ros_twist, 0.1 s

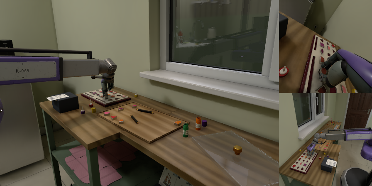R 637 423 41, 0 4 -100, 16 99 4, 18, tips 15 30 122, 24 62 123, 6 64 123, -9 30 75, -18 32 67. Base. Camera 307 -787 429, 40 87 -29, 90 -43 -3

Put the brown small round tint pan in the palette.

twist: {linear: {x: 0.006, y: 0.000, z: -0.011}, angular: {x: 0.00, y: 0.00, z: 0.00}}
gripper: {position: 0.020}
thumb: {thumb_x: 0.000, thumb_y: 0.000, thumb_z: 0.000}
index: {index_x: 0.000, index_y: 0.000, index_z: 0.000}
middle: {middle_x: 0.000, middle_y: 0.000, middle_z: 0.000}
ring: {ring_x: 0.001, ring_y: 0.011, ring_z: 0.008}
little: {little_x: 0.000, little_y: 0.000, little_z: 0.000}
cmd_vel: {linear: {x: 0.000, y: 0.000}, angular: {z: 0.00}}
